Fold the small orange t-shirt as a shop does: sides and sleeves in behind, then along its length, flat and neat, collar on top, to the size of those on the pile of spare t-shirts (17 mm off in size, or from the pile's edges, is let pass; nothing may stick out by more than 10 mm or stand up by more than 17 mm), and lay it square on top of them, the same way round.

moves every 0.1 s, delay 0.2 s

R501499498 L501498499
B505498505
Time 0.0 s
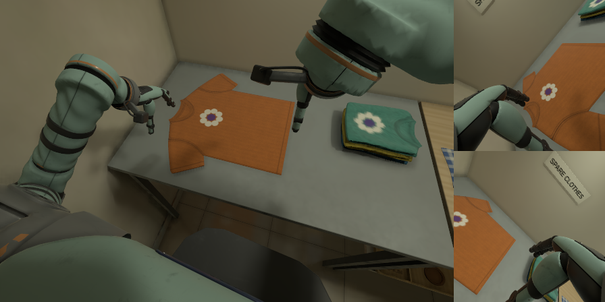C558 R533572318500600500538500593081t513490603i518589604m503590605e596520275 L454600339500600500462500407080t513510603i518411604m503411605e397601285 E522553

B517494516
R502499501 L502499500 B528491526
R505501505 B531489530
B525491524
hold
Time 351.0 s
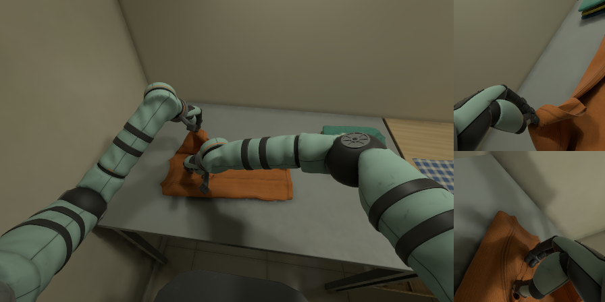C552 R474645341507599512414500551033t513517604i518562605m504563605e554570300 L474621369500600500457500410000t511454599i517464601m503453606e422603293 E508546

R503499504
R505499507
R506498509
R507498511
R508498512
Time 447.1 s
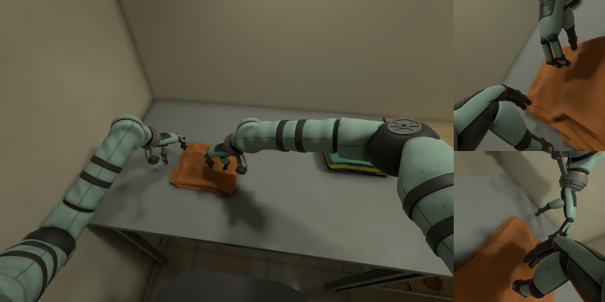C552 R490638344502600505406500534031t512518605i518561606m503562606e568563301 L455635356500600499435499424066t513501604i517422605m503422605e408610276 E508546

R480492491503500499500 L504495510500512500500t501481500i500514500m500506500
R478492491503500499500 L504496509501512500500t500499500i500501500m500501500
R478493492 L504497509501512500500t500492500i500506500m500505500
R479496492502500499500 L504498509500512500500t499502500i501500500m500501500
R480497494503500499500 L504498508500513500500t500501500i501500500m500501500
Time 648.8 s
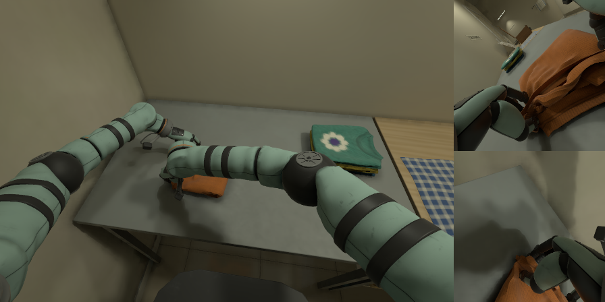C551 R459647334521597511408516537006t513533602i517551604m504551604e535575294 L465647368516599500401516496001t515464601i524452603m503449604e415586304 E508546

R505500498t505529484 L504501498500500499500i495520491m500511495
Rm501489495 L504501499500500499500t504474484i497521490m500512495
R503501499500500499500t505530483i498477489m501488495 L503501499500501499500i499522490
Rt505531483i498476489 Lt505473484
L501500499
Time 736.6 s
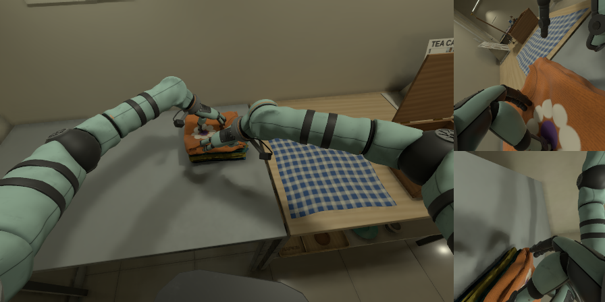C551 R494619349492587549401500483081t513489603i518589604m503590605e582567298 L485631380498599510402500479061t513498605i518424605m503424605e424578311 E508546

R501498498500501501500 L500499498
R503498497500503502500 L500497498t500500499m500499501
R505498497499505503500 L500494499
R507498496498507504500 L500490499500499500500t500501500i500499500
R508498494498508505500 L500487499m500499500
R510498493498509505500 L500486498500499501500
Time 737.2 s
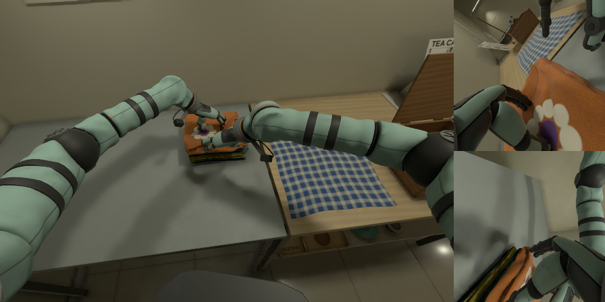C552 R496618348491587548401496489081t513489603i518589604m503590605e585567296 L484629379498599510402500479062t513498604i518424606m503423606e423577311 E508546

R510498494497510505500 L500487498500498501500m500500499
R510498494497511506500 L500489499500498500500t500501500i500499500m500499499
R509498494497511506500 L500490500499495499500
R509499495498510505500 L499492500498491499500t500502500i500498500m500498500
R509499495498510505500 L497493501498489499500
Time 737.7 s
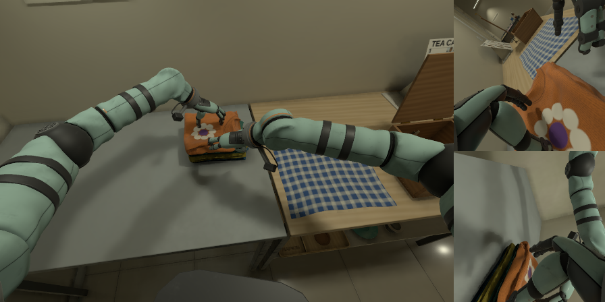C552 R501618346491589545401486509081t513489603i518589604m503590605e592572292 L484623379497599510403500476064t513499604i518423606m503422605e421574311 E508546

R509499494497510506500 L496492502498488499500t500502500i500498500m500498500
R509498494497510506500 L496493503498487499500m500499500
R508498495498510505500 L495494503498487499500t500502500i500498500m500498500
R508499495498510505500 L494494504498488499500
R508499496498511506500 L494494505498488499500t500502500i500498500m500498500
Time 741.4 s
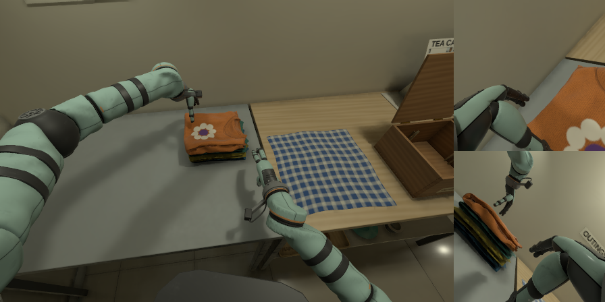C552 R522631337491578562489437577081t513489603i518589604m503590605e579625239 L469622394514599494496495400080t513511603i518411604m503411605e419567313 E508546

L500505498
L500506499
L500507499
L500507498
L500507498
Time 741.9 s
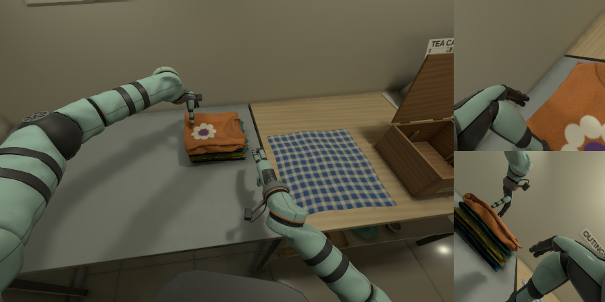C552 R522631337491578562489437577081t513489603i518589604m503590605e579625239 L469626394514599494496495400080t513511603i518411604m503411605e419569312 E508546

L500507499
L500507499
L500506499
L500504499
L500502499
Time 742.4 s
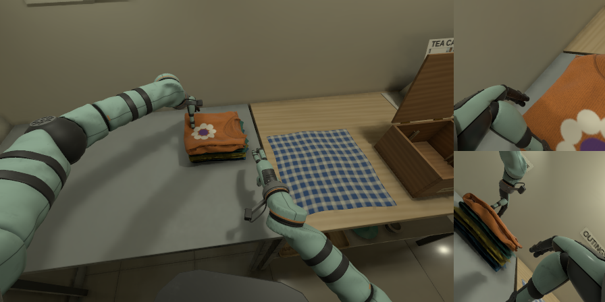C552 R522631337491578562489437577081t513489603i518589604m503590605e579625239 L469630394514599494496494400080t513511603i518411604m503411605e421572312 E508546

hold
L501499498
hold
Lt500499500
hold
Lt500497501i500502501m500502500
L500498498
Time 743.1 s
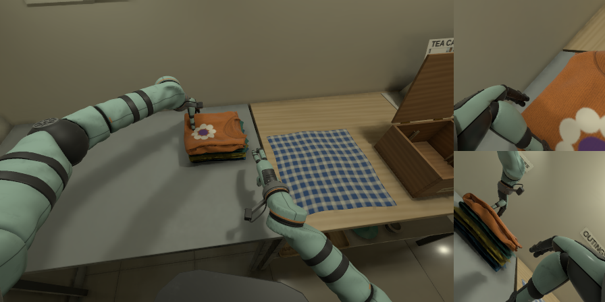C552 R522631337491578562489437577081t513489603i518589604m503590605e579625239 L469632394514599494496494400080t513510603i518411604m503411605e421572312 E508546

L500499496t500495502i500502501m500502500
L500499496501499501500t500493502
L500498496t500486503i499506502m500503501
L500498496501500500500t500497500i500504500m500505500
L500499497t500494501i500504501m500502500
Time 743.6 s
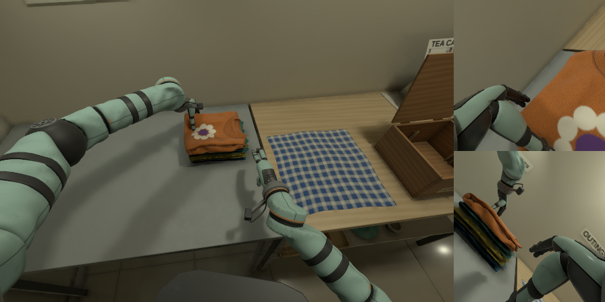C552 R522631337491578562489437577081t513489603i518589604m503590605e579625239 L469631393513599495496495400078t513505605i518414605m503413605e420572312 E508546

L500499497502500500500t500483501i500510502m500506500
L500499497503500500500t500499499i500501499m500503499
L500498497503500500500t500500499i500501499m500504500
L500498497503500500500t500502499m500504500
L500498497503500499500t500500499i500501499m500503500
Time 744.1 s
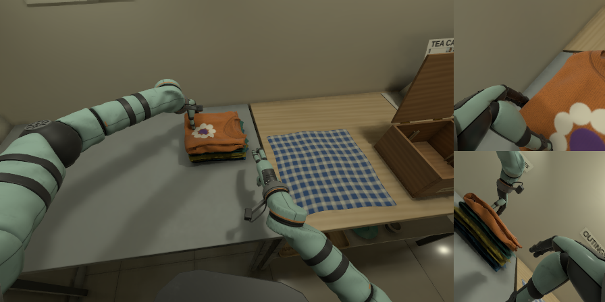C551 R522631337491578562489437577081t513489603i518589604m503590605e579625239 L468631392513599498496499400065t513499605i518422606m503420605e417572311 E508546

L500498496504500500500t500491501i500506501m500504500
L500498496504500500500t500500499i500501500m500502500
L500498496503500500500t500499500i500501500m500501500
L500498497503500500500t500489500i500506500m500504500
L500499497t501473497i499518499m500510499
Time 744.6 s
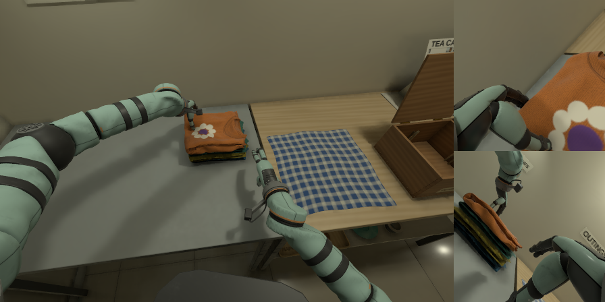C551 R522631337491578562489437577081t513489603i518589604m503590605e579625239 L468630390513599504496505400060t513496605i518423606m503424605e414573309 E508546

L501499497502500500500t503460490i499527496m500515498
L500498497502500500500t503466489i500523495m500515497
Lt502480492i500516495m500515497
Lt500498500i500506499m500510499
Lt499505503i500501500m500504501
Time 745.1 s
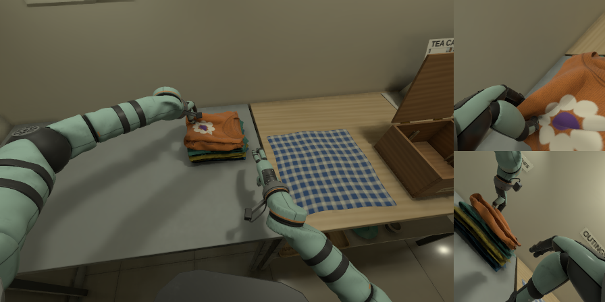C552 R522631337491578562489437577081t513489603i518589604m503590605e579625239 L468630389513599507496508400005t515462598i517448603m503441603e412574308 E508546

Lt498507504i500501501m500501502
Lt499506503i500500501
Lt499505502i500499501m500501501
Lt499504502
hold
Lt499503501i500499501
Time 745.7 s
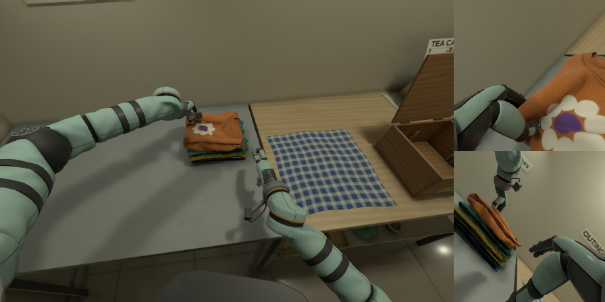C552 R522631337491578562489437577081t513489603i518589604m503590605e579625239 L468630389513599507496508400012t513471604i517447604m503446605e412574308 E508546

Lm500501500
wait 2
L501500499501500499500t500502501i500499500m500500501
L501500499502500499500t500503501
L500500498502500500500t500509500i500494500m500493500
L500500499502501500500t500516500i500487500m500486500
Lt500524500i500482500m500481500
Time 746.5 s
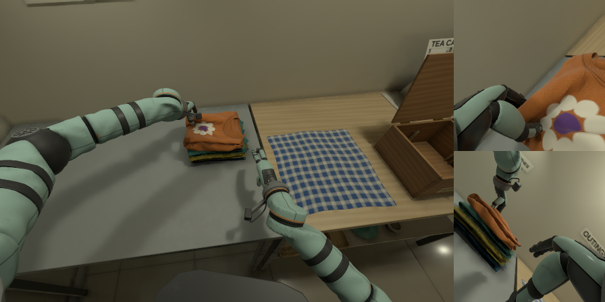C551 R522631337491578562489437577081t513489603i518589604m503590605e579625239 L468631389514599509496510401015t513473604i517445605m503446605e412574308 E508546

L500499499500500500500t500510501i501500500m500499500
Lt500511501i500501500m500501500
L500500499t499514500i500498500m500498500
Lt499522499i500488500m500488500
L501500500499500500500t499512500i500498500m500499500
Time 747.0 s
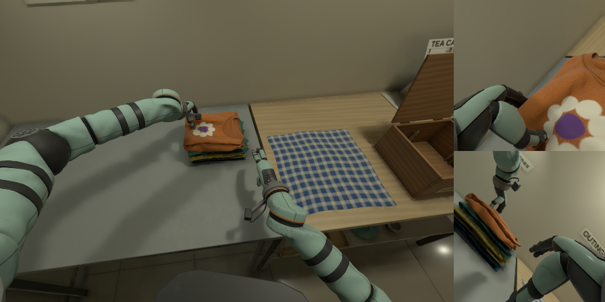C551 R522631337491578562489437577081t513489603i518589604m503590605e579625239 L468630390514598510496510401039t514486604i518435606m503435606e412574308 E508546

Lt499514499i500497500m500497500
Lt499514498i500496500m500495500
L501500500500500500500t499516497i500492500m500491500
Lt499512497i500495499m500495499
L500500500500500500500t499509497i500496499m500497499
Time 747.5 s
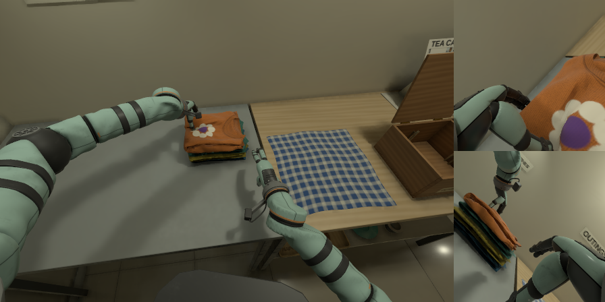C552 R522631337491578562489437577081t513489603i518589604m503590605e579625239 L468630390515599508496509400066t513503604i518425606m503425606e413574308 E508546

L500500501499500500500t499505499m500498500
L500499502t499502500i500498500m500498500
L500498502t499499500
Lt500497501
Lt500494501
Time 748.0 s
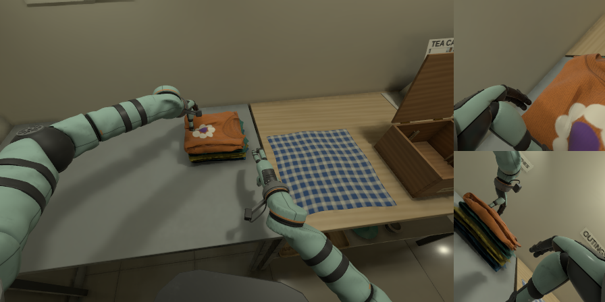C552 R522631337491578562489437577081t513489603i518589604m503590605e579625239 L468631392515599507496507400076t513510602i518421605m503421605e414574309 E508546

Lt500493501
Lt500492501
Lt499493501
Lt499494501
Lt499495500
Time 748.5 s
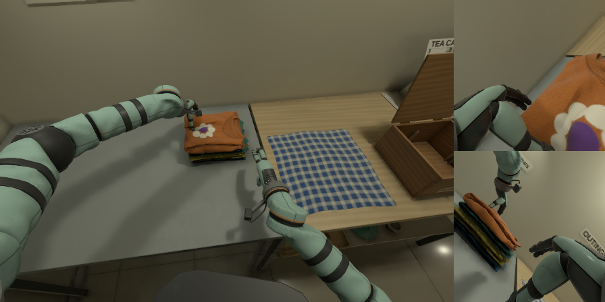C551 R522631337491578562489437577081t513489603i518589604m503590605e579625239 L468631392515599507496507400069t513503604i518421605m503421605e414574309 E508546

Lt500495500
L501499499500500500500
hold
Lt500498501
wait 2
Lt500497500i500501500m500501500
L500497499t500499500i500499500m500499500
L500495500500500500500t500501500i500498500m500498500
L500491500499500500500e501492503
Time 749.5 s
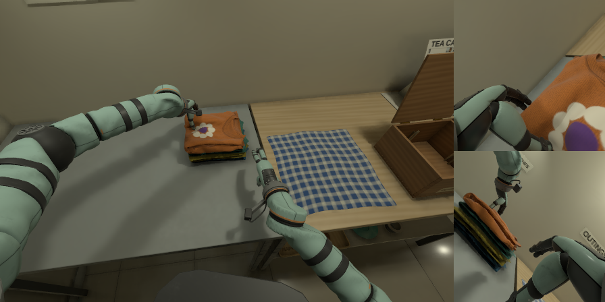C551 R522631337491578562489437577081t513489603i518589604m503590605e579625239 L469630392515599506496507400064t512498604i518421605m503421605e414574309 E508546

L501487500498500501500t500502500i500499500m500499500
L501485499498500501500t500504500i500498500m500498500
L501484500498500500500i500499500m500499500
L501485500497500500500t500505500i500497500m500497500
L501486501497500499500t500503500i500499500
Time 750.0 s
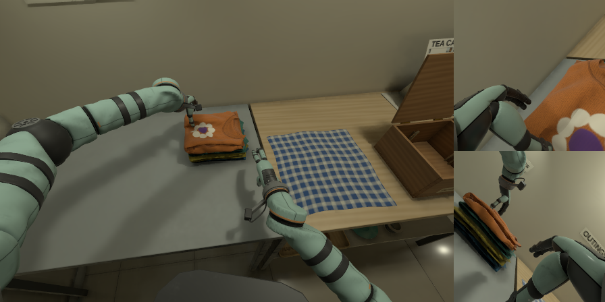C552 R522631337491578562489437577081t513489603i518589604m503590605e579625239 L469625392514599504496504400070t512501604i518418605m503419605e414569311 E508546

L503486503498500498500t500503500i500497500m500497500
L505486504498499498500
L508486506498500498500t500502500i500498500m500497500
L511487507498500498500t501502500i500498500
L514488509498500497500t501502500m500497500
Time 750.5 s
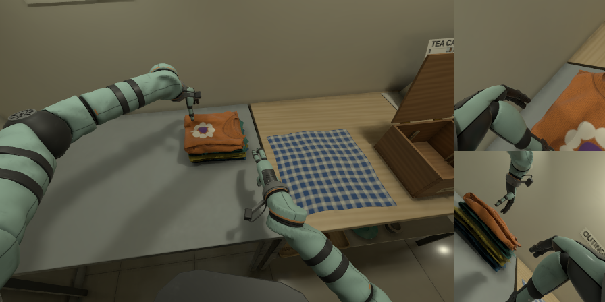C552 R522631337491578562489437577081t513489603i518589604m503590605e579625239 L470618394517599499496499400078t512506604i518415605m503415605e417566313 E508546

L516488510498500497500t500502500i500498500
L516490511498500498500m500498500
L517490512498500498500t500502499i500499499m500498500
L516491510498499498500
L513494507t500501500
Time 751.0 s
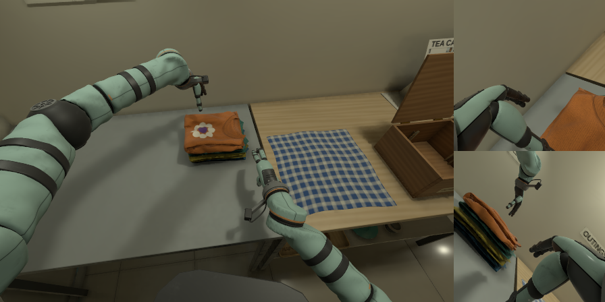C552 R522631337491578562489437577081t513489603i518589604m503590605e579625239 L478613400522597494496495400080t513509604i518413605m503412605e430564316 E508546

L509495505500500499500t500501500
L505496503i500496499
L502497500
hold
L500499498
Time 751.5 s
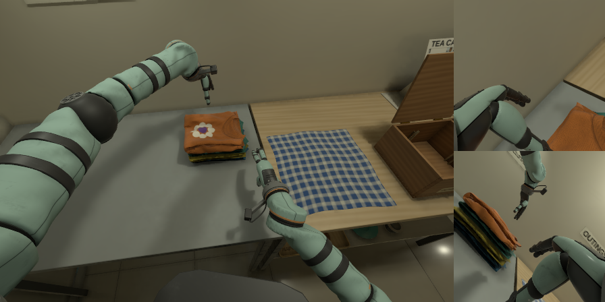C552 R522631337491578562489437577081t513489603i518589604m503590605e579625238 L484611404524597492496493400080t513511603i518414605m503411605e438562318 E508546

hold
hold
Lt515493502i500495498m500497500
Lt540468498i502483491m500486497
Lt550442483i503475485m500476493
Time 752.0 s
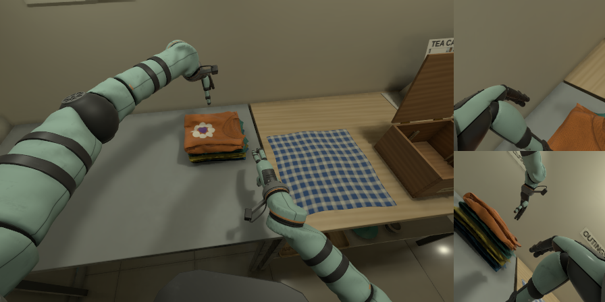C552 R522631337491578562489437577081t513489603i518589604m503590605e579625238 L484611404524597492496493400080t515510604i518411604m503410605e438562318 E508546

Lt534424466i504472478m501470487
Lt500428460i503481484m501477487
Lt483451471m501488491
Lt485477485i501496495m500493493
Lt493492494i501497496m500494494
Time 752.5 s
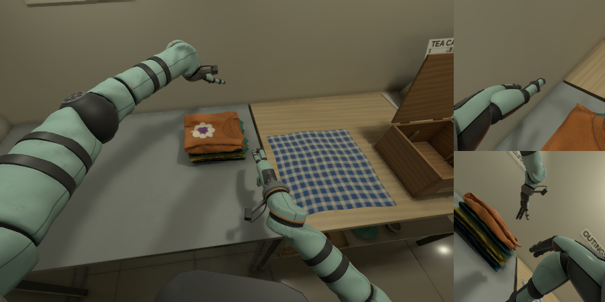C552 R522631337491578562489437577081t513489603i518589604m503590605e579625238 L484611404524597492496493400030t557422567i522382584m504377592e438562318 E508546

Lt495497500i500498498
L498499497501501500500
L495500494503503500500i500498497m500499499
L492502491504504500500t498499500i500498498m500499498
L489504488505506500500i500499499
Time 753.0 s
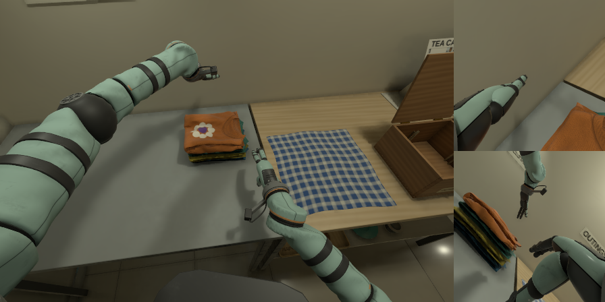C552 R522631337491578562489437577081t513489603i518589604m503590605e579625238 L483611403523597494494495400025t547413563i522379582m504371585e435563317 E508546

L487506485507508501500i500501500
L485508484508509501500t501500500i500501501m500499498
L485508484508509500500m500499498
L487508484508509500500
L488508485509509501500e475506488
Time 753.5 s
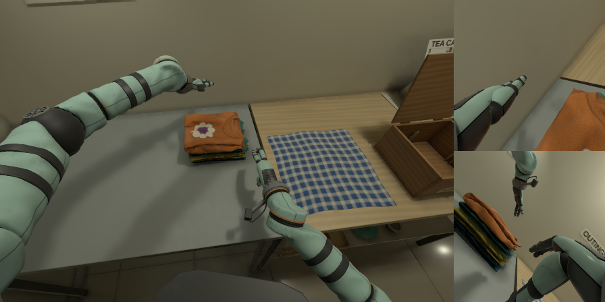C552 R522631337491578562489437577081t513489603i518589604m503590605e579625239 L476616396522598504480508402024t547413563i522379581m504372588e418568312 E508546

L488508486509509501500t499500500
L489509487508509500500m500498497
L490510488508509500500
L490509489508509501500
L491509490508509501500
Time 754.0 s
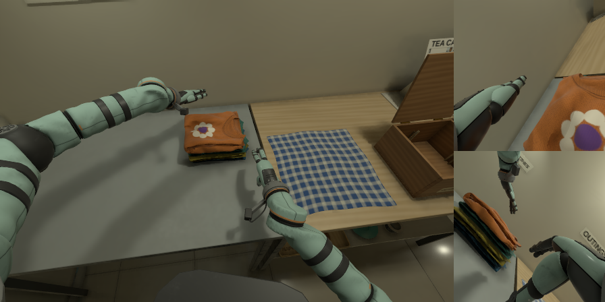C552 R522631337491578562489437577081t513489603i518589604m503590605e579625239 L469621390522596517463524410024t546413562i522379581m504373589e405572305 E508546

L493510491508509501500
L494509492508509501500
L496509494509509501500
L497510495508509500500
L498510496506506500500
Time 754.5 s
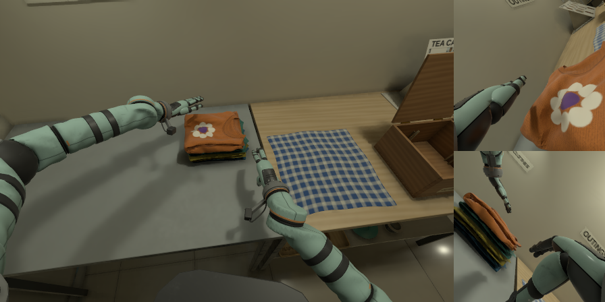C552 R522631337491578562489437577081t513489603i518589604m503590605e579625239 L465627386524593528448537423024t546413562i522379581m504373589e400574300 E508546

L498510498504502500500
L499510498
L500509498
L500510498501500499500
L500510498
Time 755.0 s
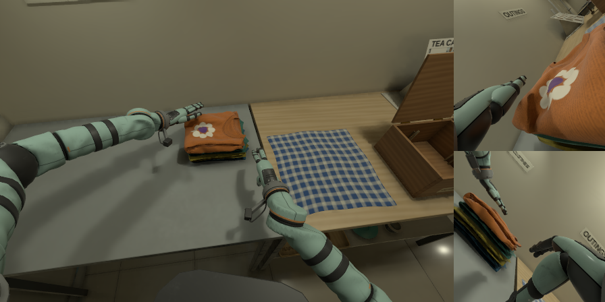C552 R522631337491578562489437577081t513489603i518589604m503590605e579625239 L464633386526591533444542428024t546413562i522379581m504373589e400576300 E508546

L500510498
L500510498501500500500
L500510498
L500509499501500499500
L501508499
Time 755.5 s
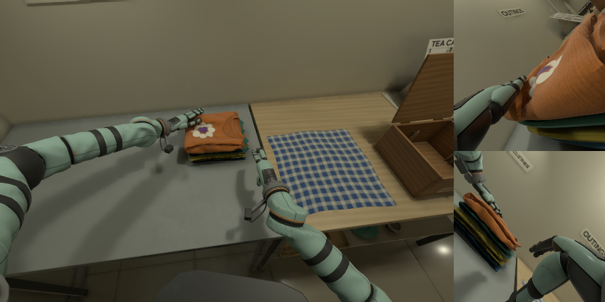C552 R522631337491578562489437577081t513489603i518589604m503590605e579625239 L463640386527590534444543429024t546413562i522379581m504373589e402578301 E508546

L501506498
L501504498
L500502498
hold
Li500501501
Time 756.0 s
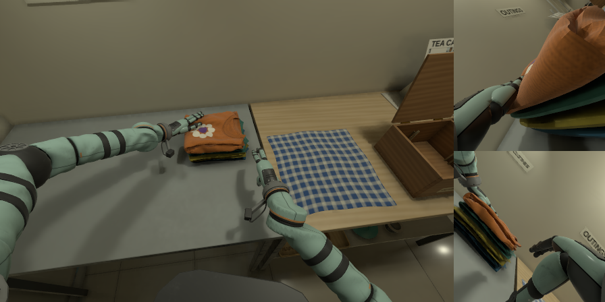C552 R522631337491578562489437577081t513489603i518589604m503590605e579625239 L463644386528590535445544430024t546413562i522379581m504373588e404578302 E508546

Lm500497496
hold
Lm500497495
Lm500496494
hold
Lm500498498
hold
Lm500499498
Lm500499498
L501497499m500500499
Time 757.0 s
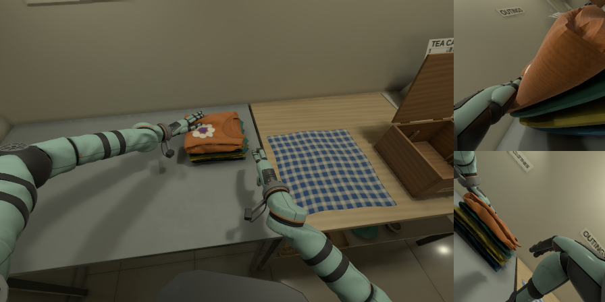C552 R522631337491578562489437577081t513489603i518589604m503590605e579625239 L463644386528590535445544429025t546413562i522380581m504370585e404578302 E508546

L501494499m500501501
L501491498
L500487498500501500500
L500485498
L501483498500501500500
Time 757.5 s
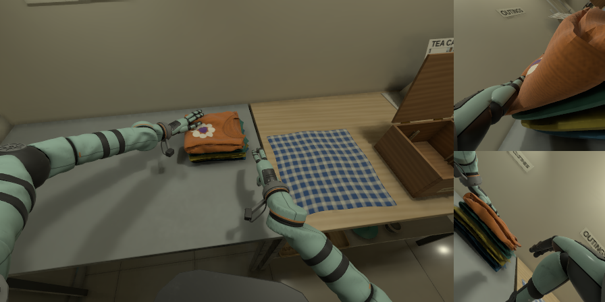C552 R522631337491578562489437577081t513489603i518589604m503590605e579625239 L463642386528590535444544430025t546413562i522380582m504371585e402576301 E508546

L502483497500502500500
L502485497
L503487496501504501500
L503489494501507502500
L502489492501507502500
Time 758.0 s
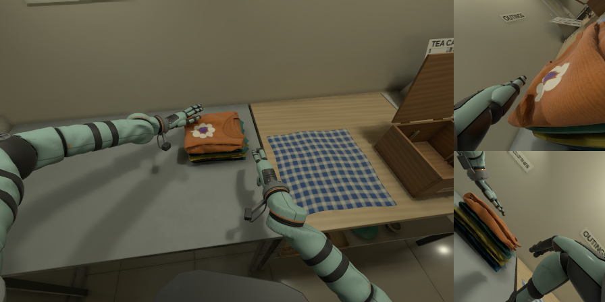C552 R522631337491578562489437577081t513489603i518589604m503590605e579625239 L464634385528590534442544431024t546413562i522380582m504371586e401569303 E508546

L503490489501507501500
L504491487501508501500e504479506
L505491486501508502500e504479505
L505492485501508502500e502484503
L506494484500508502500e501487501
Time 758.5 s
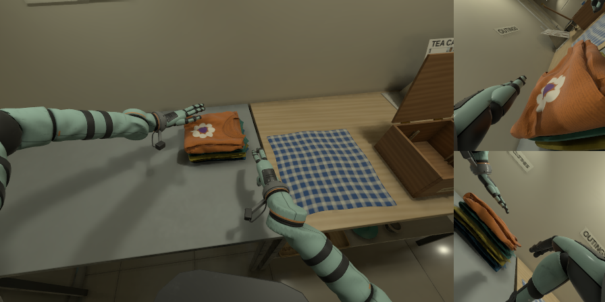C552 R522631337491578562489437577081t513489603i518589604m503590605e579625239 L465629381531590532432544442024t546413562i522380582m504371586e402556306 E508546

L506495485500508502500e502490502
L505495486501508501500e503490502
L505497487501508501500
L505497488502508501500
L505499488502507501500
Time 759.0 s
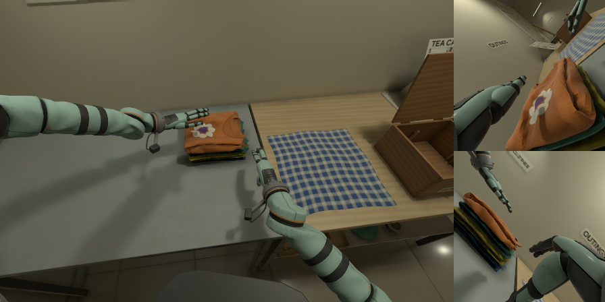C551 R522631337491578562489437577081t513489603i518589604m503590605e579625239 L468627373533590529423543454024t546413562i522380582m504371586e402550307 E508546

L504498489501507501500
L504498489501508501500
L504499489501508501500
L504499489502507501500
L504500489502507500500
